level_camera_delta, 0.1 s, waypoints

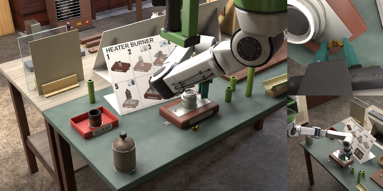R 236 837 1408, 0 100 0, -11 0 99, 35. Base. Camera 911, -1 51 86, 100 3 0

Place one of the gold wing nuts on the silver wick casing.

R500505500500500500492 B500500500
